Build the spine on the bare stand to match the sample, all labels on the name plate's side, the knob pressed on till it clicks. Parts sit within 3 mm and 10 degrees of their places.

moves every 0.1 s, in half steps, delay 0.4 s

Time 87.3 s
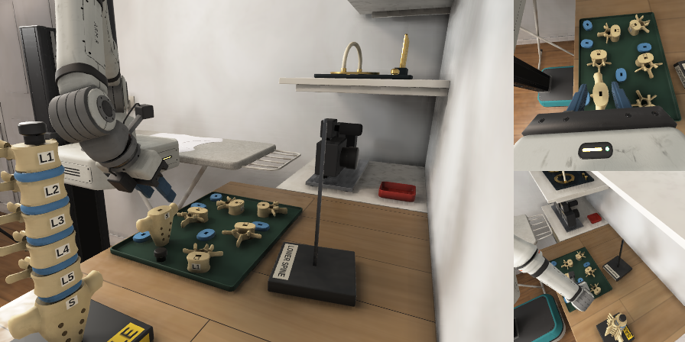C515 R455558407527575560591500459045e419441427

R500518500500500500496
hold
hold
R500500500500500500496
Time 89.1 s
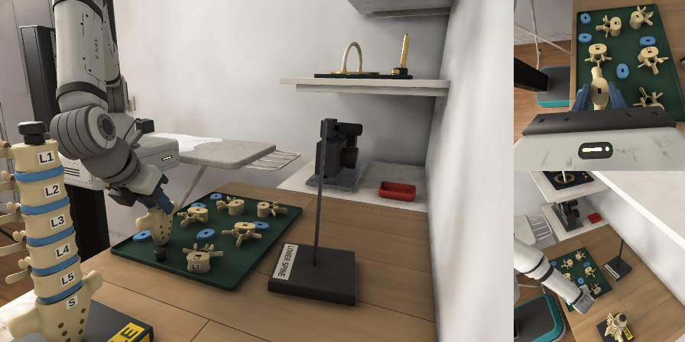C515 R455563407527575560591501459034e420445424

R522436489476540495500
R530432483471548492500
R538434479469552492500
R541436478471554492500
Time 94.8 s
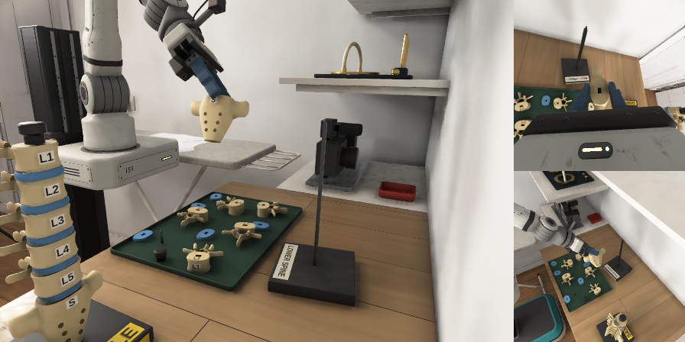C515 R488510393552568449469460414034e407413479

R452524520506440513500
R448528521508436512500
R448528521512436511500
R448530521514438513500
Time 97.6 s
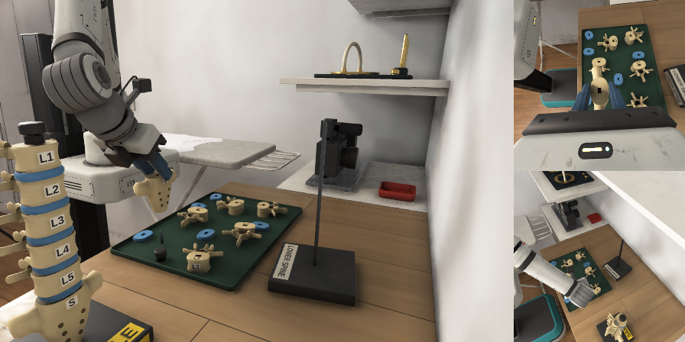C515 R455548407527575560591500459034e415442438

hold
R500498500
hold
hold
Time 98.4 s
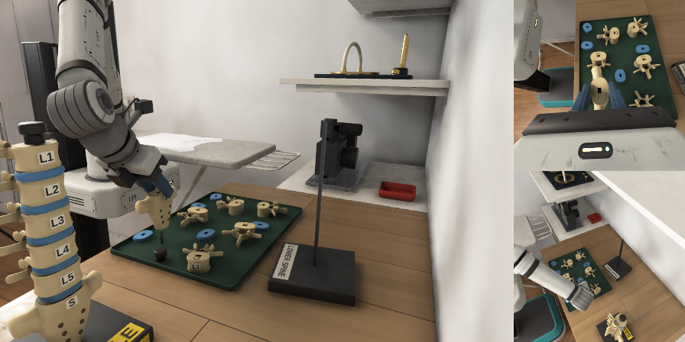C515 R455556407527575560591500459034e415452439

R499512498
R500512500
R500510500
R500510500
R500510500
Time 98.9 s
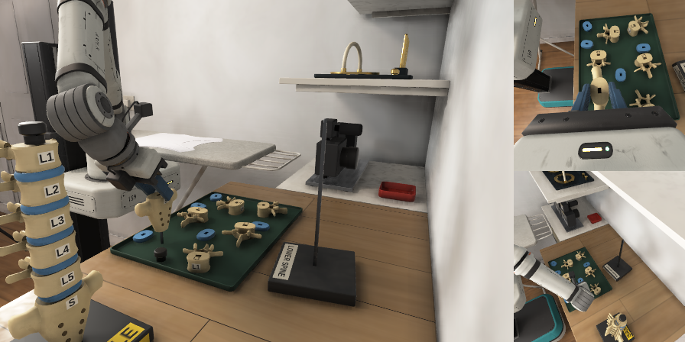C515 R455558407527575560591500459034e415453438

R500512500
R500512500
R500510500
R500510500
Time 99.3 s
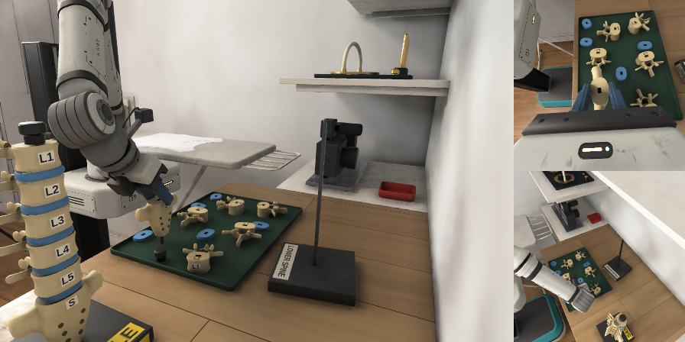C515 R455560407527575560591500459034e415454437

R500510500
R500510500
R500510500
R500510500
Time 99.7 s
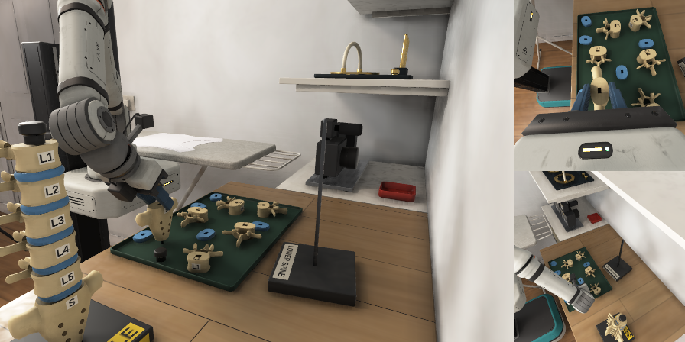C515 R455563407527575560591500459034e416455435

hold
hold
hold
hold
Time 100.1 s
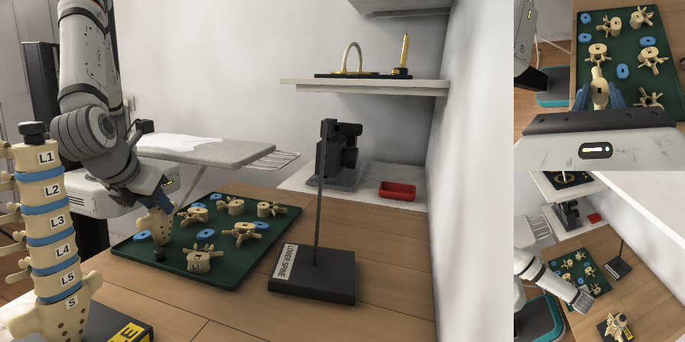C515 R455565407527575560591500459034e416456434

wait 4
R500500500500500500511
hold
hold
hold
R500500500502500499500
R498498501511500495500
R498498501518502491500
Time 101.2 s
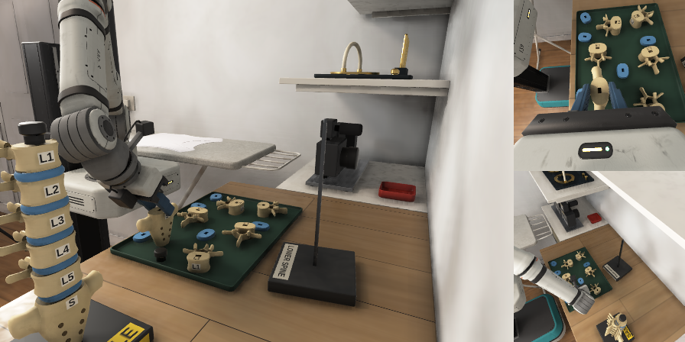C515 R455565407527575560591500459040e416456434

R498498499526502488500
R499498498526500488500
R499498498522500489500
R500498500516500491496
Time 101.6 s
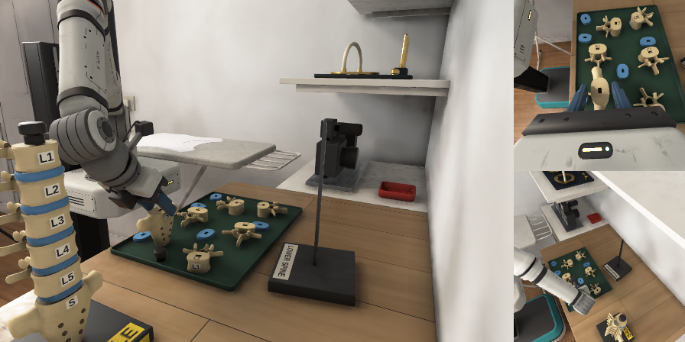C515 R455565407529571564591500459045e416458431

hold
hold
R500500500500500500496
R500500500500500500496
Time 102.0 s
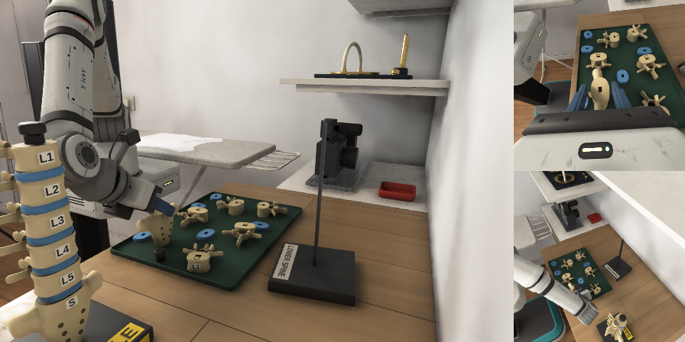C515 R455565406534558574591500458045e416463425

R500500500500500500496
R500500500500500500496
R500500500500500500496
hold
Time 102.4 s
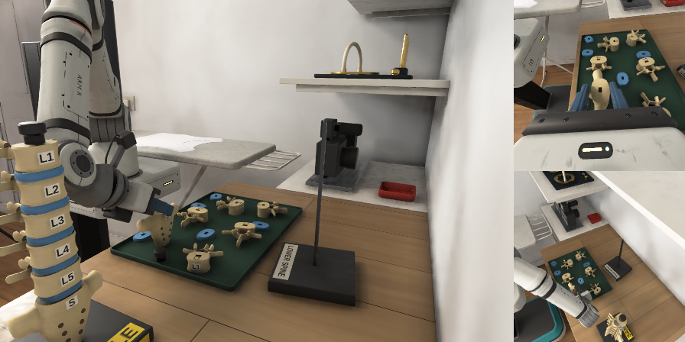C515 R455565406535555576591500458039e416465424

R500500500500500500496
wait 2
R501484502
R501466502
R498452501
R499448498498502501500
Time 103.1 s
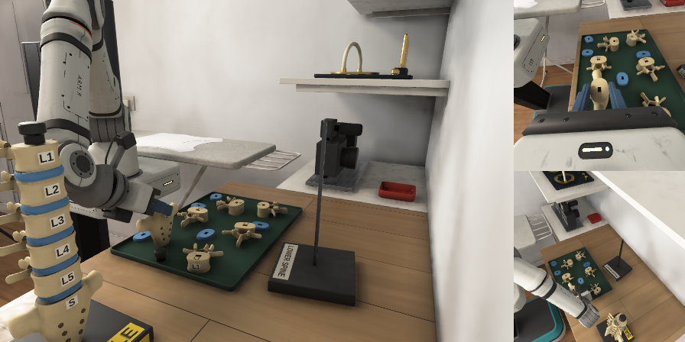C515 R455565406535555576591500458034e416465423

R507446496487516499500
R515444494477530498500
R523438487468542497500
R532436480464548498500
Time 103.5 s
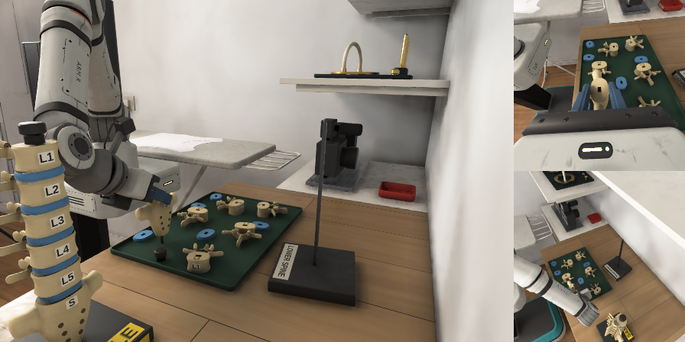C515 R455556406535556575591500458034e414460428

R538438479462552497500
R542438480463554496500
R545440476467554495500
R547440474469556492500
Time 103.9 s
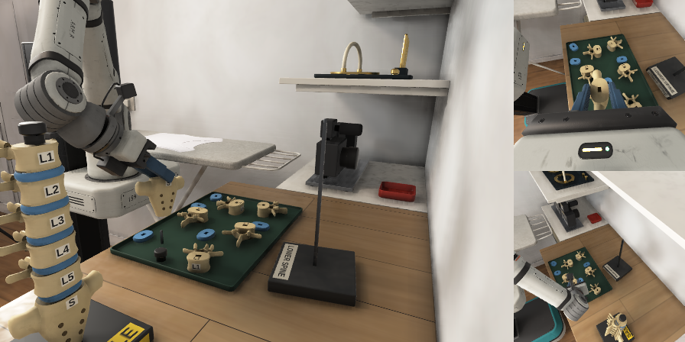C515 R459546404551567554578490439034e410450440

R549440473472558491500
R551440475476558488500
R555440474477560486500
R554440472481560485500
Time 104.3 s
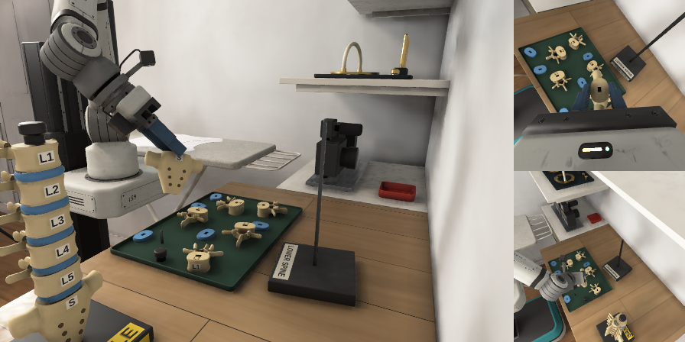C515 R468533399566574512549469419034e405438463

R553440474487560483500
R552444477489558482500
R539458484492544486500
R525476493497528490500
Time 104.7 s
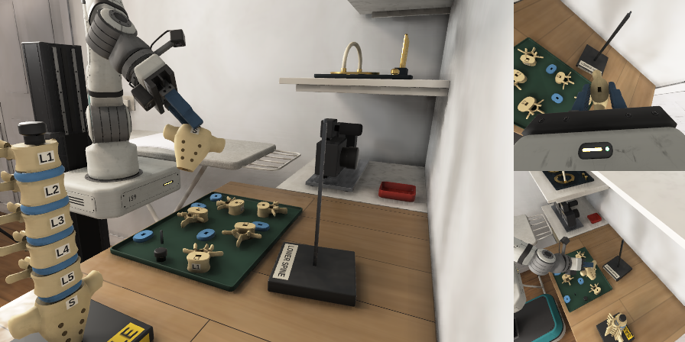C515 R479521394568567470509452413034e401434480

R517484493500518494500
R519482493498516492500
R519480493498516492500
R517482493498516492500
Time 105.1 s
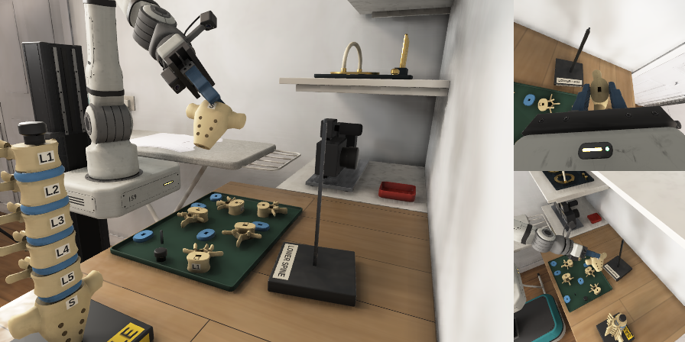C515 R488511390558557442472447420034e401433486

R517480493497518490500
R530470489496532487500
R545458483498548480500
R555456480500558477500
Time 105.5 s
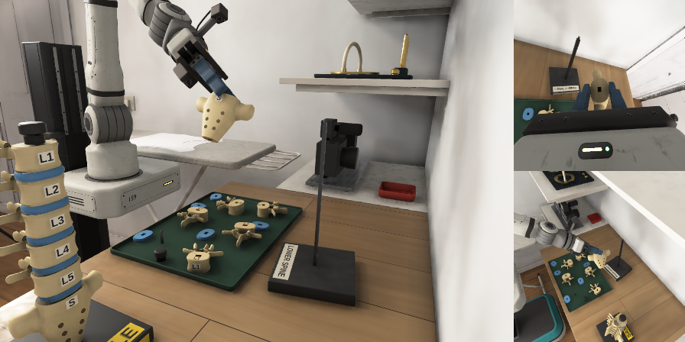C515 R492508388553554435460448424034e402433486

R555458480501560475500
R553460482503558474500
R554464484503558474500
R556470484505558474500
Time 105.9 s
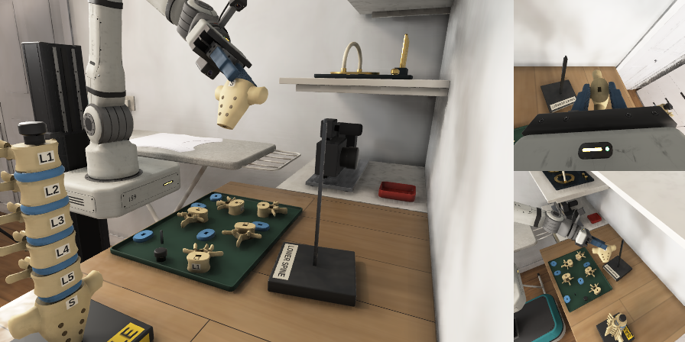C515 R499501385539548421435453440034e407434484

R560476485504558472500
R562482484506554471500
R563488486506552471500
R557498488507544473500
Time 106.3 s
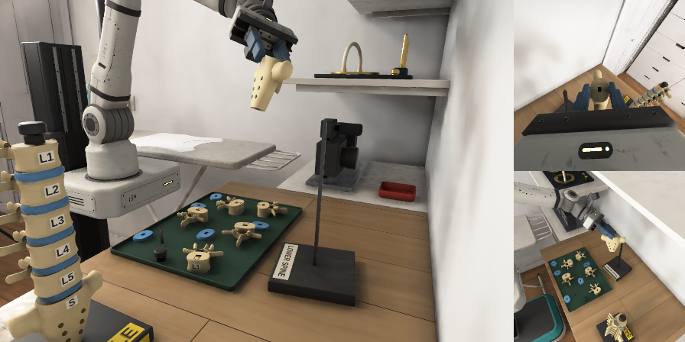C515 R512493381507546411407472478034e429441476

R549508490506534477500
R529514494504524484500
R514520498504514491500
R504514499501506498500
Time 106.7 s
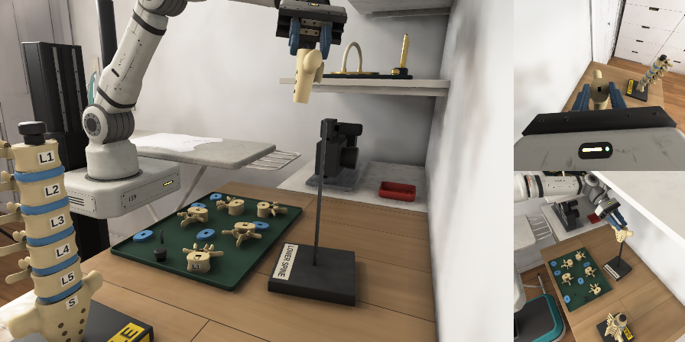C515 R525491378483552416401492514034e451455467

R500504500500502500500
hold
hold
hold
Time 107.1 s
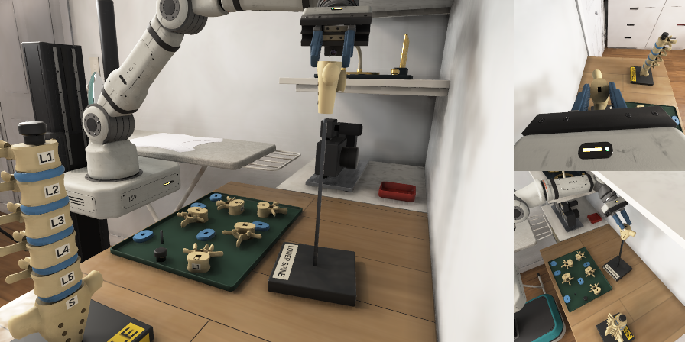C515 R530494378478556420403499526034e458462464

hold
R499496498
hold
R498498501
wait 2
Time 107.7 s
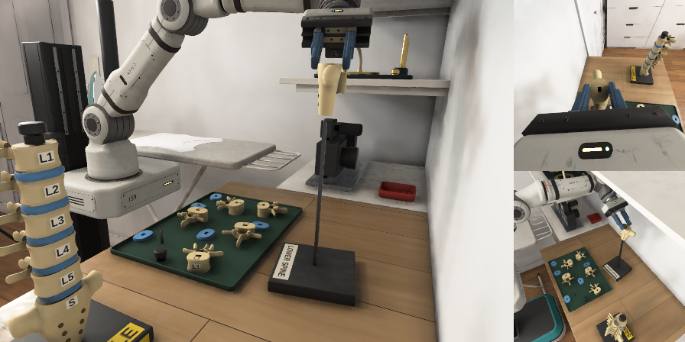C515 R530495377477556420404498526034e459462464

hold
R500502500
R502508499
R502510499
R500510500
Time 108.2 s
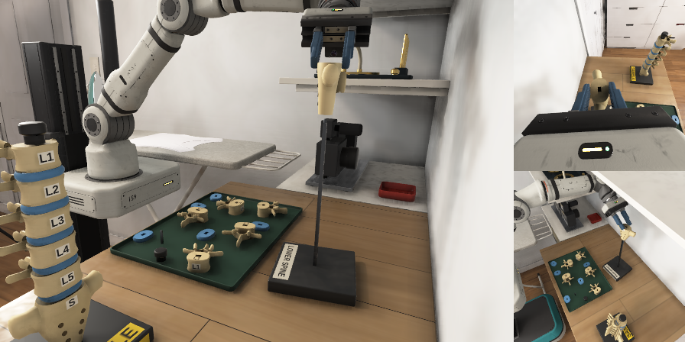C515 R530494377477556420404498526034e459462464

R498508501
R498508501
R500508500
R501508502
